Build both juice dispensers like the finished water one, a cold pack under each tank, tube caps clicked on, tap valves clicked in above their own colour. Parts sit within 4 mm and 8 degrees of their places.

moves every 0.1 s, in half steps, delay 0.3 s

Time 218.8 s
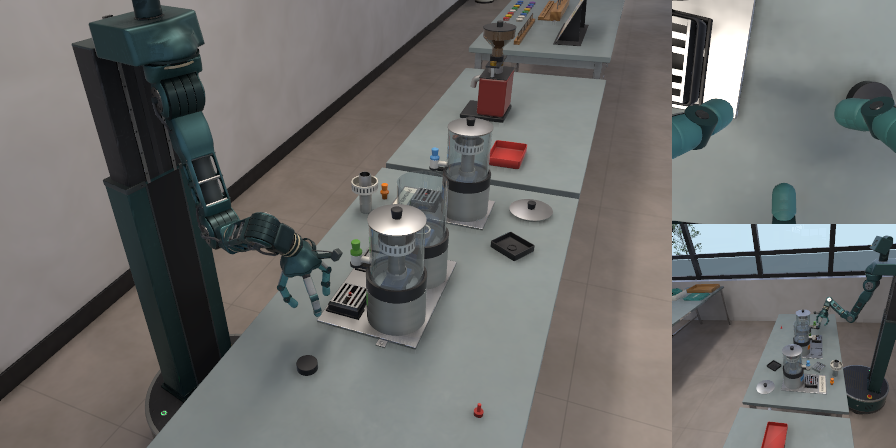C532 R476725519518598488433504426076t500454652i540523652m460523652e419698561

R500540500e502542499
R500528500e503540496
R500514500e503526496
hold
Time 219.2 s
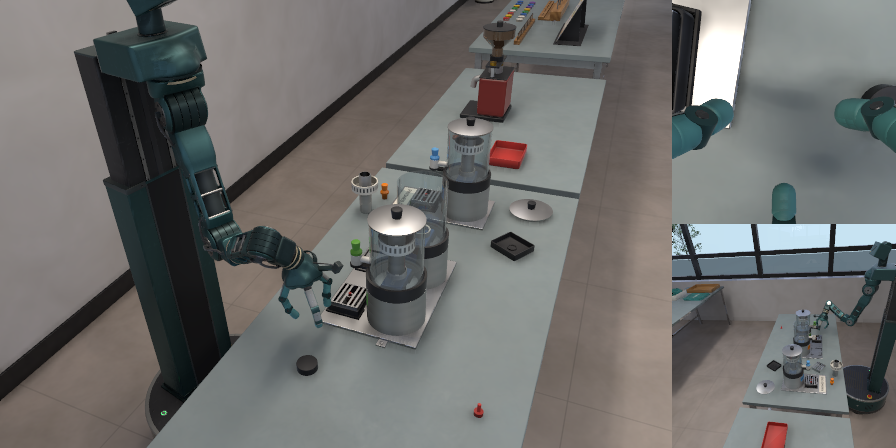C532 R476734519518598489433504426076t500454652i540523652m460523652e419706561

hold
R500502500
hold
hold
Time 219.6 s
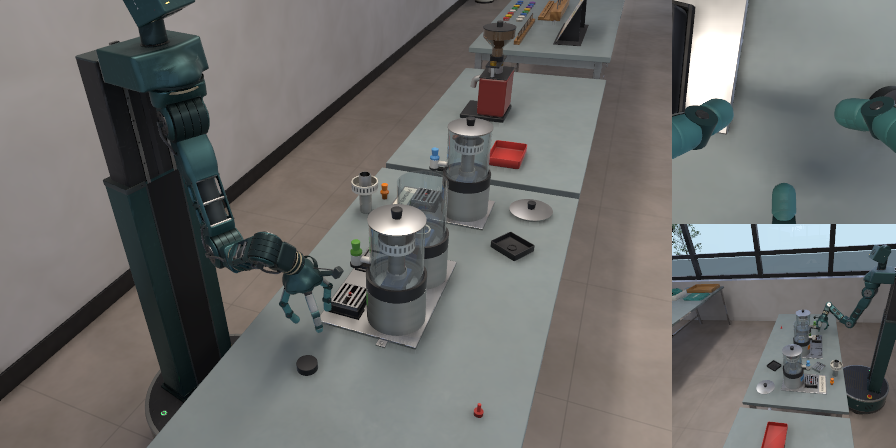C532 R476735519518598488433504426076t500454652i540523652m460523652e420710560

R499498489503516501500
R497494477507532501500
R496490462510548502500
R494488454513558503500
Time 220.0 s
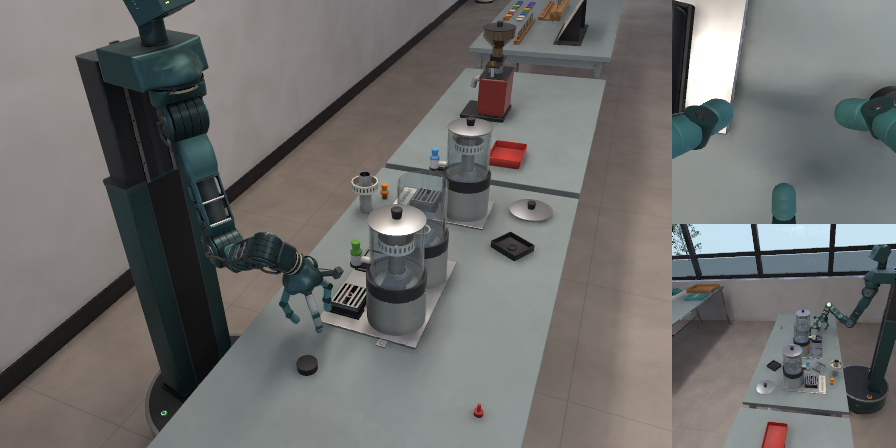C532 R476735519517598489430504428076t500454652i540523652m460523652e420710560

R494488449513562503500
R493490450513564503500
R495492451511564504500
R493494452510564506500
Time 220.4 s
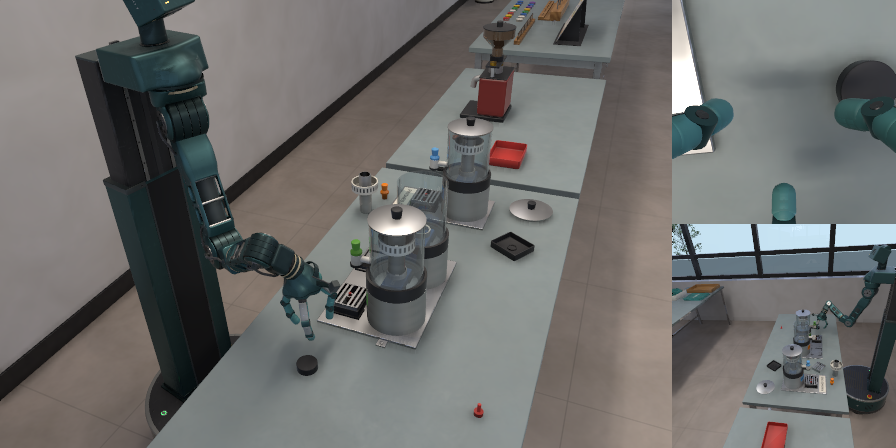C532 R475733510512599491409507460076t500454652i540523652m460523652e420708557

R493498452510564506500
R494500454510562506500
R496508457508558507500
R497514463505548506500
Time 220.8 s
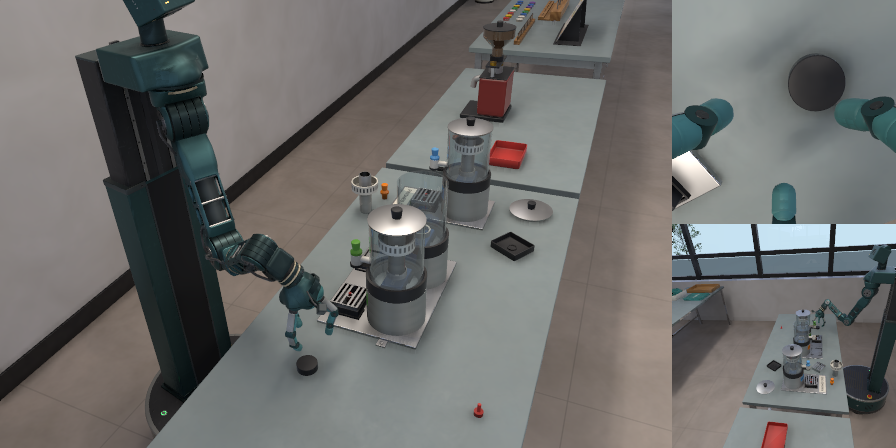C532 R473732500505600496400505506076t500454652i540523652m460523652e422706553

R498528479503530505500
R498534492501514502500
R498526501
hold
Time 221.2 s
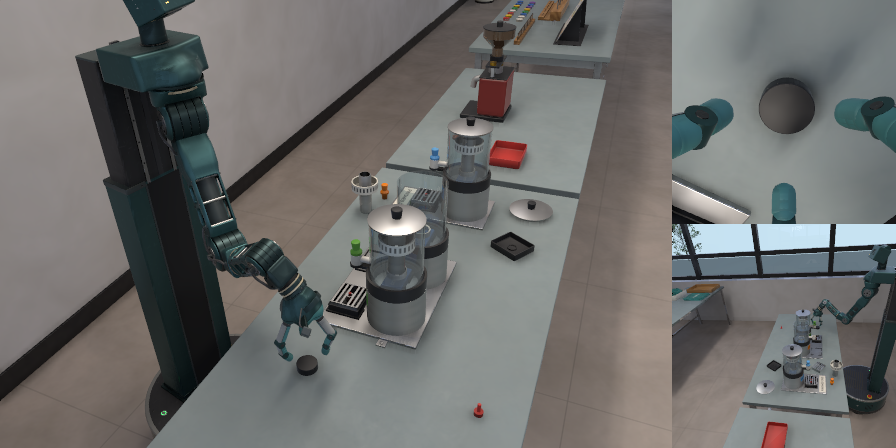C532 R473735492500600500408500538076t500454652i540523652m460523652e424705550

R500500500500500500500
hold
hold
R500512500t500503500i498499500m502499500
R500522500t500505500i496498500m504498500
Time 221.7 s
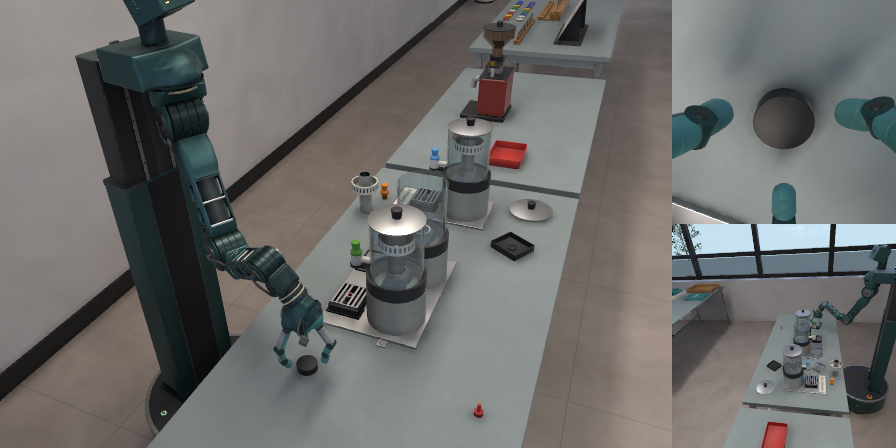C532 R472738492500600500409500540076t500454652i540523652m460523652e423705551

R500526500t500505500
R500524500t500505500i496498500m504498500
R500522500t500505500i496498500m504498500
R500520500t500505500i496498500m504498500
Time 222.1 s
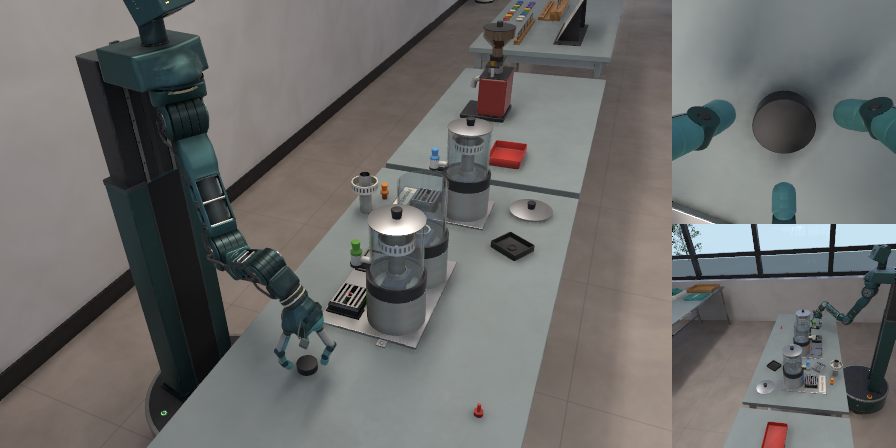C532 R472741492500600500409500540070t500457652i538522652m462522652e423706552

R500518500t500505500i496498500m504498500
R500514500t500505500i496498500m504498500
R500508500t500505500i496498500m504498500
Rt500505500i496498500m504498500
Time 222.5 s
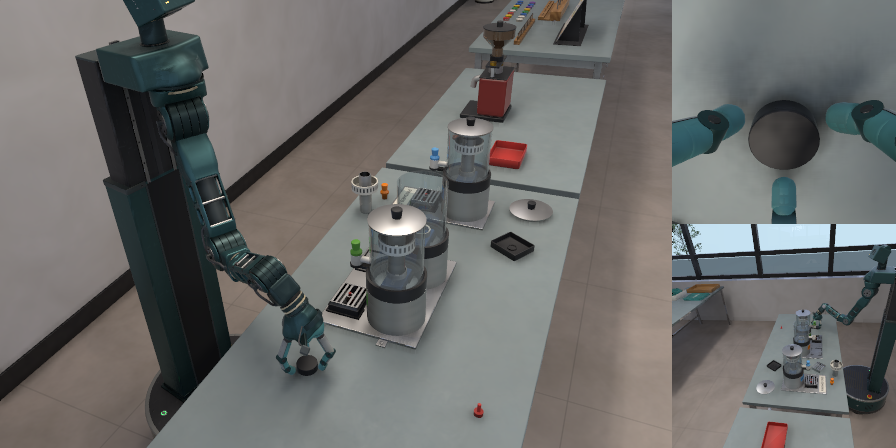C532 R472746492500600500408500540058t500464652i533519652m467519652e422706553

Rt500505500i496498500m504498500
Rt500505500i496498500m504498500
Rt500499500i496498500m499500500
Rt500511496i486492495m514492495
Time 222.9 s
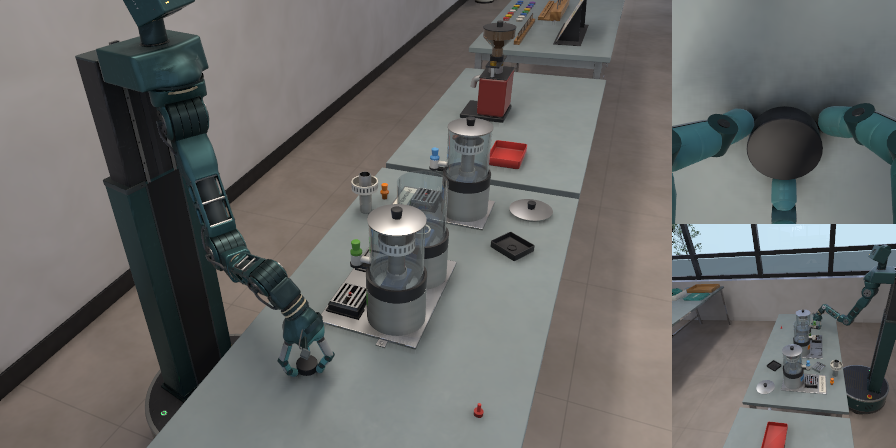C532 R472747492500600500408500540049t500470652i529517652m471517652e422706553

Rt500523489i472484485m529483485
Rt500532483i463479475m538478475
R500496500
R499472503
R501448511500498500500t500529485
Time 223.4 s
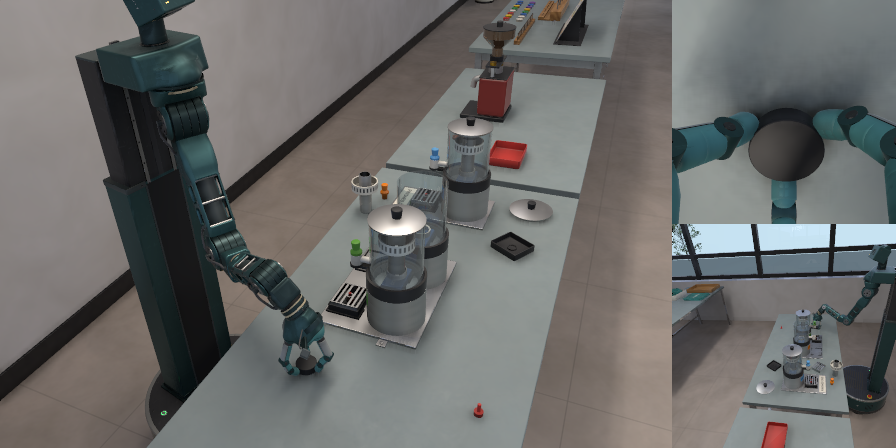C532 R472747492500600500408500540042t500473651i526515652m473516652e422706553

R501438542498490501500
R501442578498480501500
R498454602500476500500
R498462611500474500500
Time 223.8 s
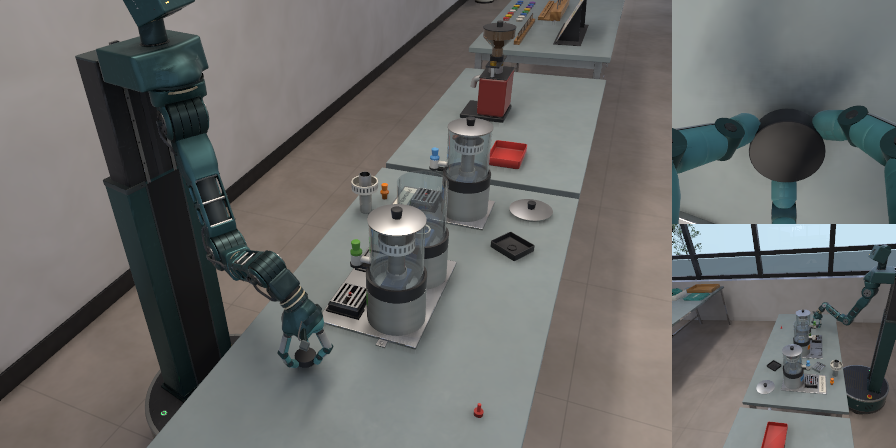C532 R472738496500600500407500538042t500473651i526515652m473516651e423706553

R501468612500472500500
R503470613500472500500
R505472612500472500500
R508472613502472499500
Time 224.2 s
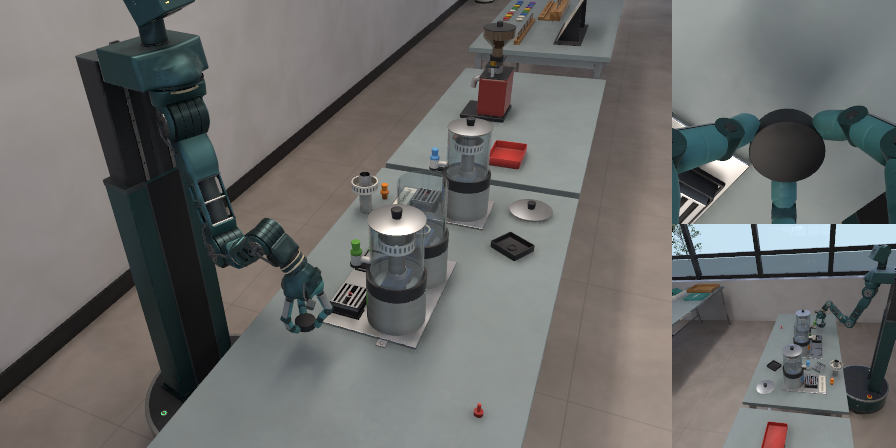C532 R472730517501600498402501521042t500473651i526515652m473516651e420710563

R512472613502470499500
R517472613502470499500
R520474611502470499500
R525476611502470499500
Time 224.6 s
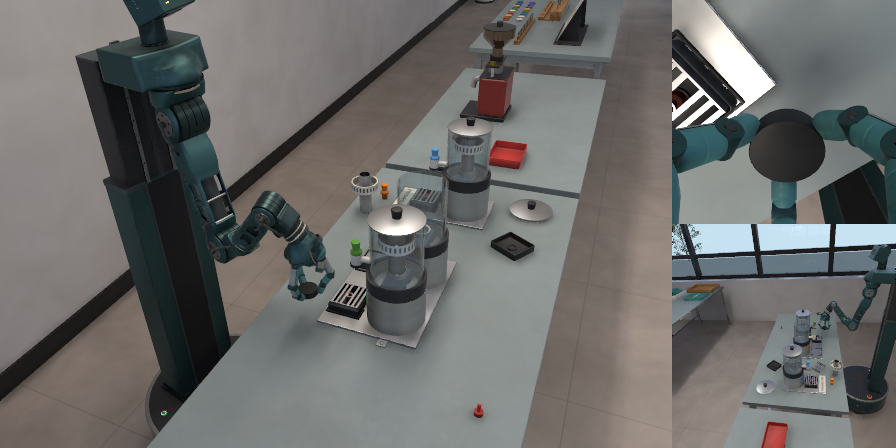C532 R474724540502600498400502501042t500473651i526515652m473516651e419712571

R529478611502470499500
R533478609503470501500
R536480607503470501500
R539482608503470501500
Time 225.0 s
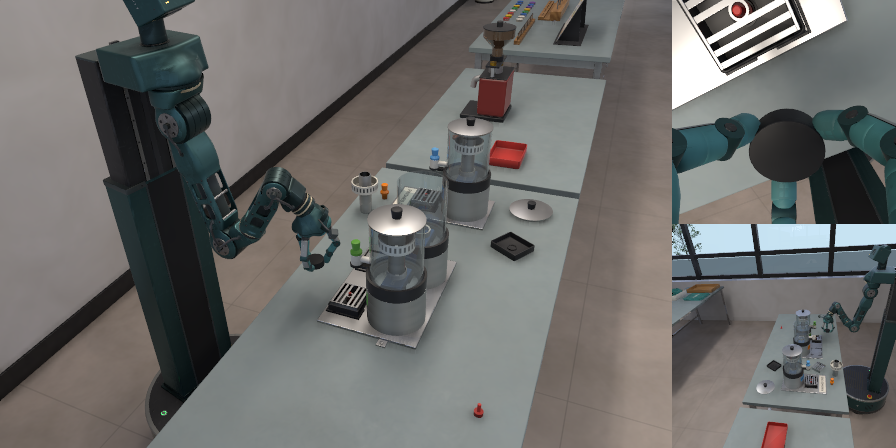C532 R479719562503600498402502480042t500473651i526515652m473516651e421712576

R541482607503470501500
R541482607503472501500
R539482608503472501500
R537482609503472501500
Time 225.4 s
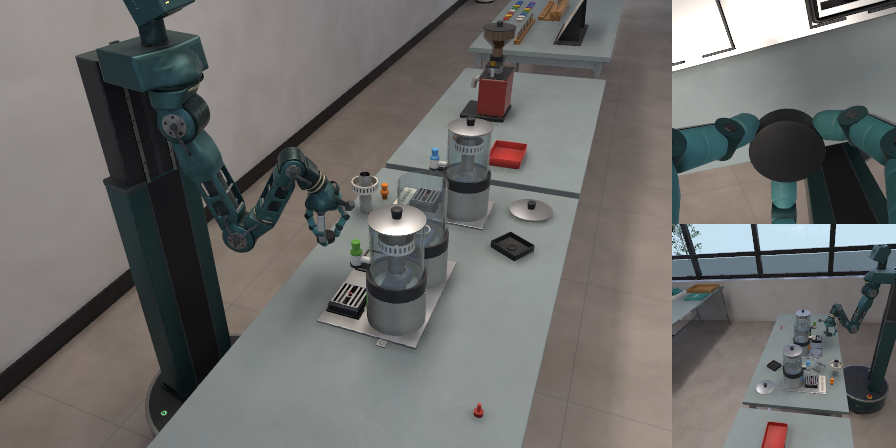C532 R486715584502600499409502460042t500473651i526515652m473516651e430710582

R536482607501472502500
R536482607501472502500
R536480607503472501500
R536478607503472501500
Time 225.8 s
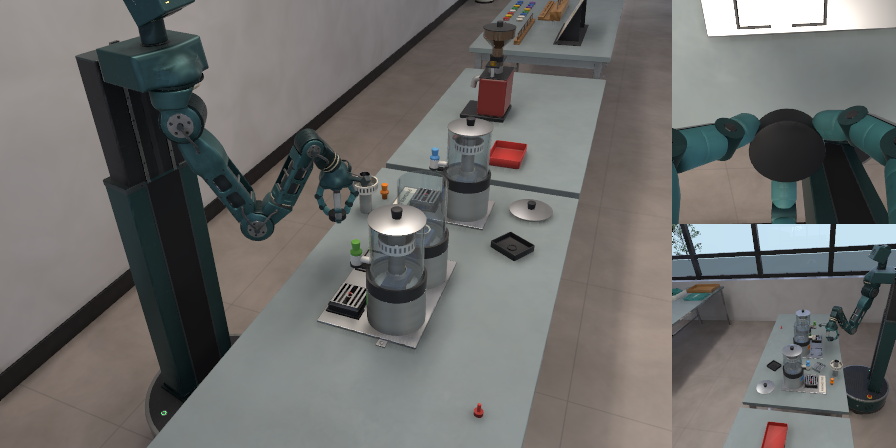C532 R494711607501600500418500442042t500473651i526515652m473516651e440706590

R535478605500472500500
R537480604500472500500i463480476
R538480606502472499500i463480476
R538478606502472499500i463480476
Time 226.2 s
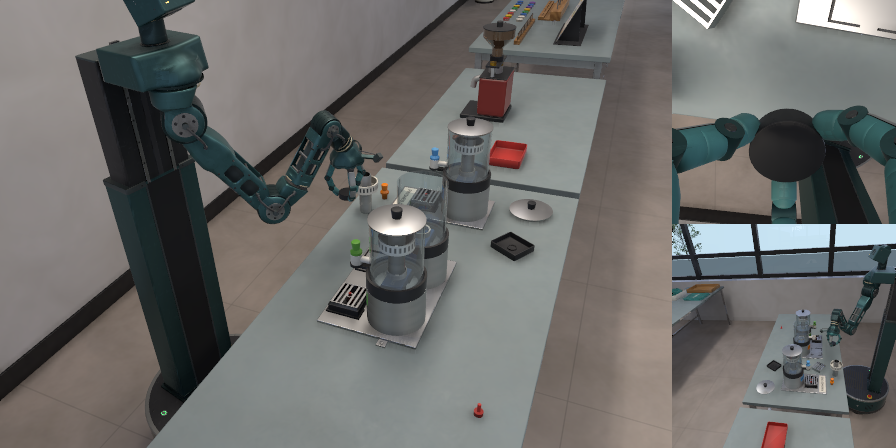C532 R502707629499600500432499427042t500473651i526515652m473516651e449699601

R535480605501474497500i463480476
R533486604501474497500i463480476
R528502596502476499500i463480476
R524518578502480499500i463480476
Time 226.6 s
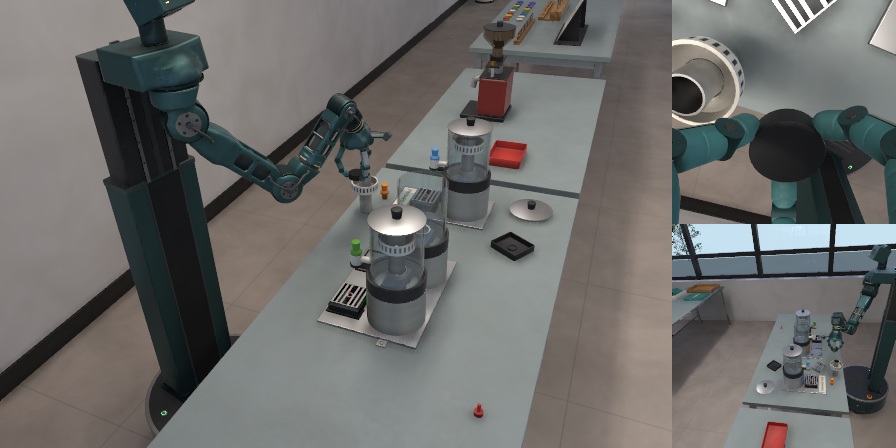C532 R509703651499600499447499415042t500473651i526515652m473516651e457689613

R515534544502488499500i463480476
R507538514i463481476
R501528497i463481476
Ri463481476
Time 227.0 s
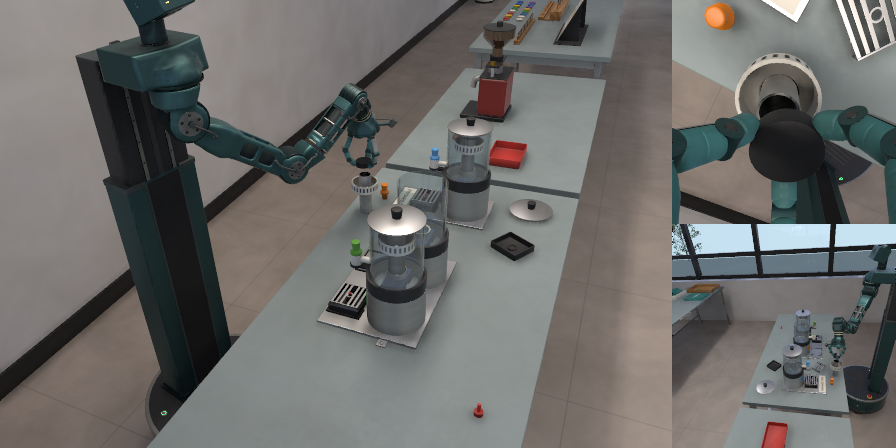C532 R514706667499600499460499408042t500473651i526515652m473516651e459682621

Ri463481476
Ri463481476
Ri463481476
R499504498i463481476
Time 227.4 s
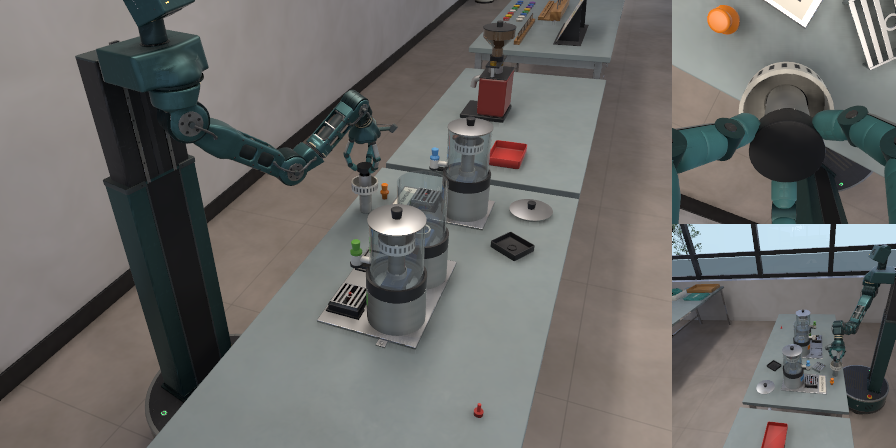C532 R514709667500600500460500408042t500473651i526515652m473516651e458684620

R499510498i463481476
R499512498i463481476
R500512500t500528486i463481476
R500512500i463481476
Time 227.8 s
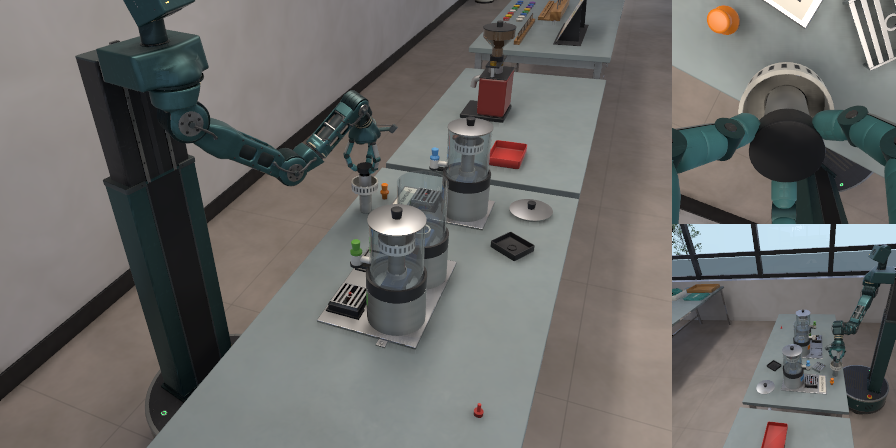C532 R514710667500600500460500408042t500473651i526515652m473516651e458684620

R500512500i463481476
R500512500i463481476
R500512500i463481476
R500512500i463481476
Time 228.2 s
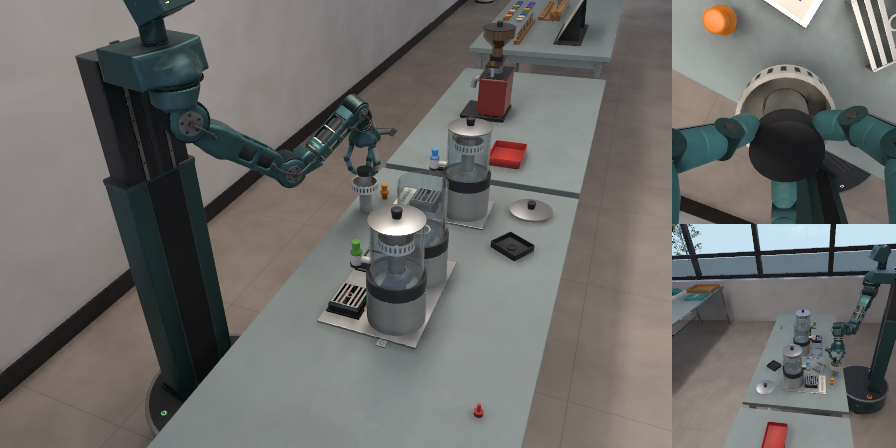C532 R514713667500600500460500408042t500473651i526515652m473516651e457685619

R499510498i463481476
R499508498i463481476
Ri463481476
Ri462481476
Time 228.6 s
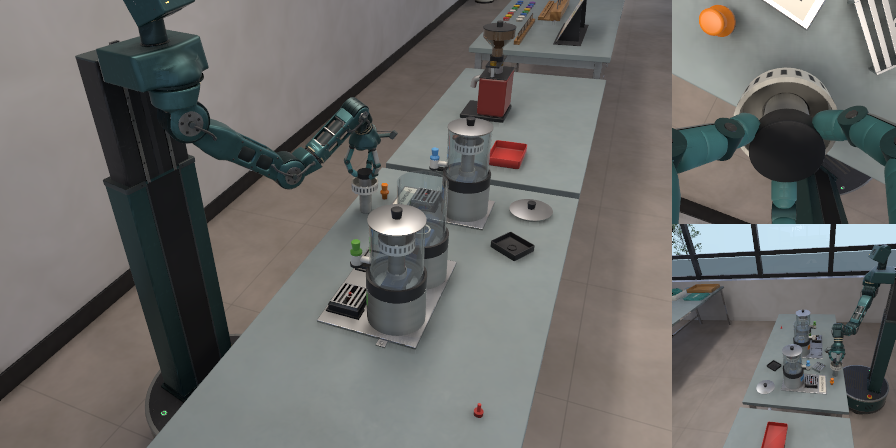C532 R514715667500600500460500408042t500473651i526515652m473516651e457686619

Ri462481476
Ri462481476
Ri462481476
R500498500i462481476
Ri462481476
R500498500i462481476
R500498500i462481476
Ri462481476
Ri462481476
R500502500i462482476
R500506500i462482476
R500510500i462482476
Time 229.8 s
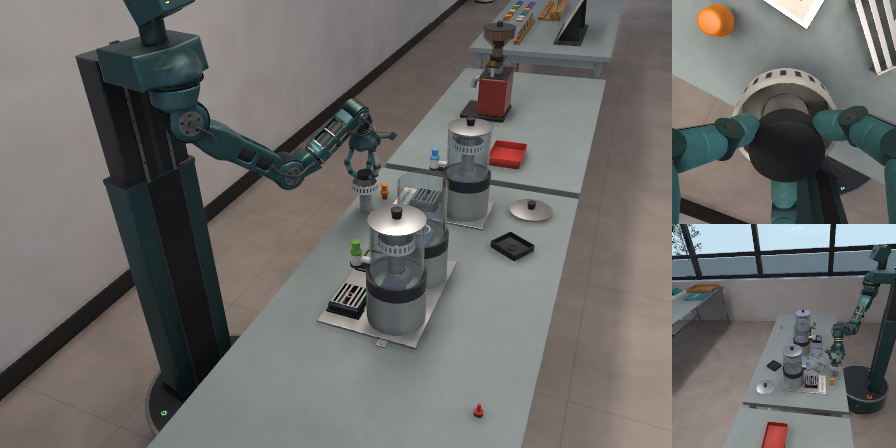C532 R514715666500600500460500408042t500473651i526515652m473516651e457686619

R500512500i462482476
R499514498i462482476
R499518498i462482476
R500522500i462482476
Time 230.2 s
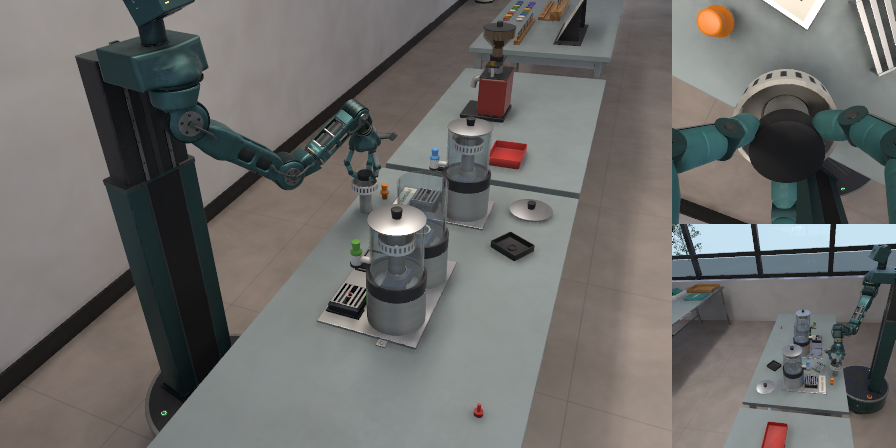C532 R514716667500600500460500408042t500473651i526515651m473516651e457686619

R500526500498500501500i462482476
R499530498i462482476
R499532498t500529484i464479477m537479477
R500536500
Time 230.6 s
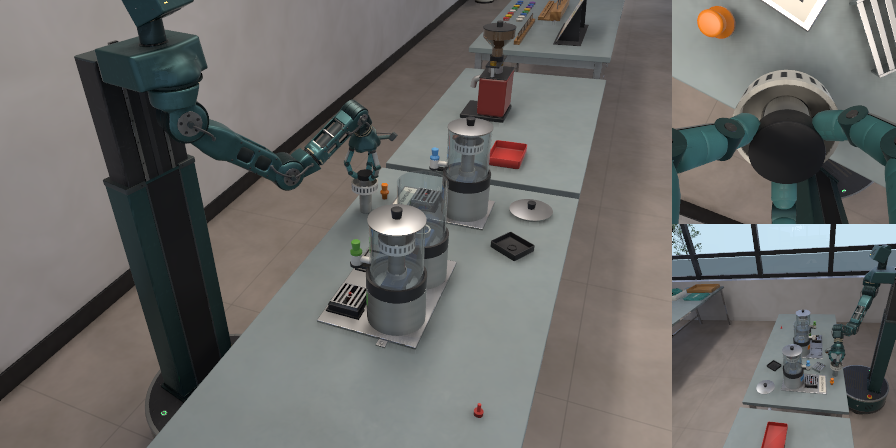C532 R514716667501600501460501408042t500473651i526515651m473515651e456686619

R500540500
R505504502500500500500
hold
hold
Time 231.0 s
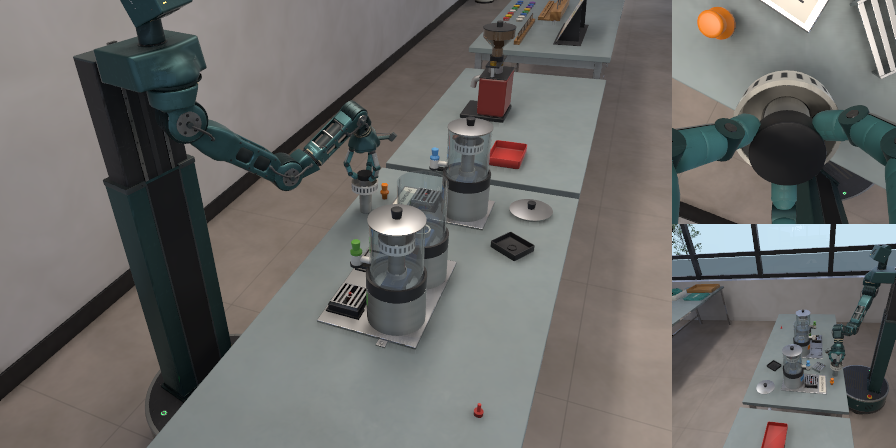C532 R514717667502600501460501408042t500474651i526515651m473516651e456687619

hold
R499506498500500500500
hold
hold
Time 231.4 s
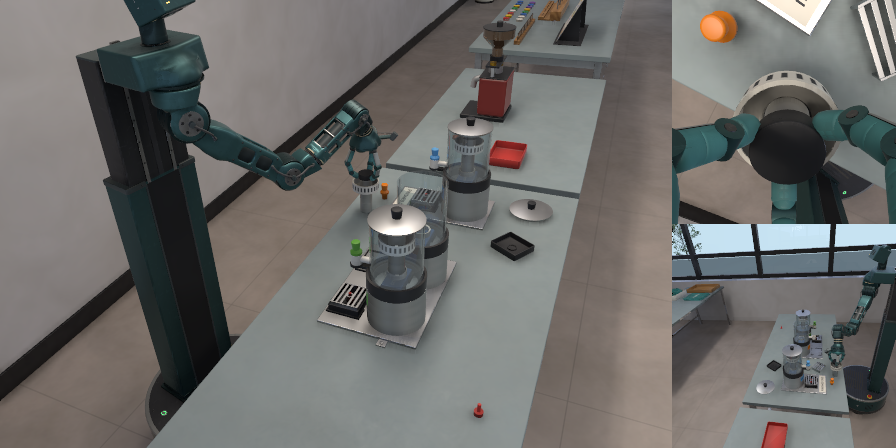C532 R514716667501600501460501408042t500474651i526515651m473516651e456687619

R503484501
R502458499
R508426485502504499500
R516410465500510500500
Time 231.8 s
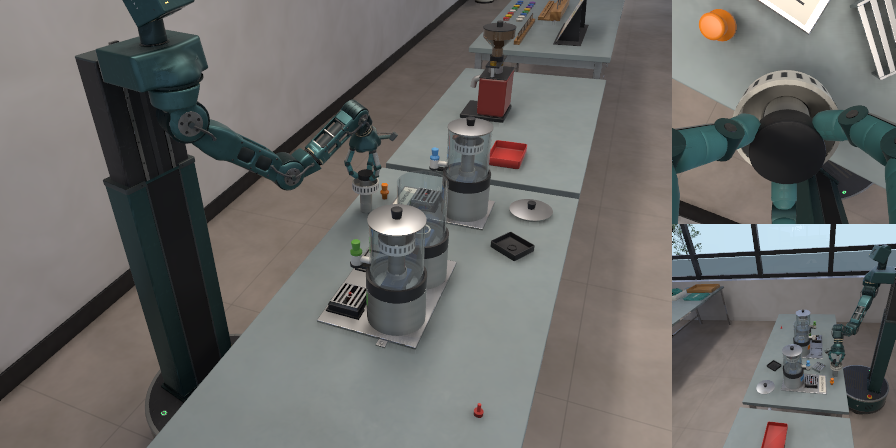C532 R515716667501600500460501408042t500474651i526515651m473516651e457686619

R526404444500516500500
R530408435501520502500
R534414429499520503500
R533416427499520503500
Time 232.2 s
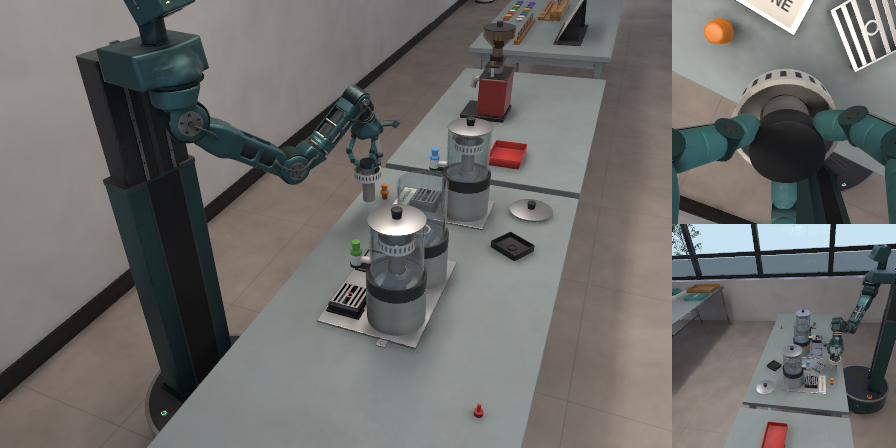C532 R518699661501600501454501411042t500474651i526515651m473516651e462680618

R533420427498522501500
R532418426500522500500
R534420425500522500500
R534420425501522502500
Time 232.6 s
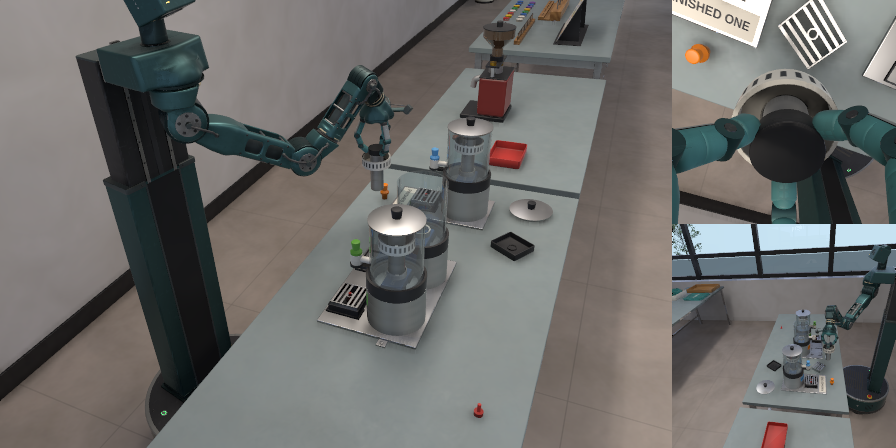C532 R525682646500600501441501419042t500474651i526515651m473516651e471671613

R534420425503522501500
R532420426502522499500
R531422424502522499500
R530422422502522499500
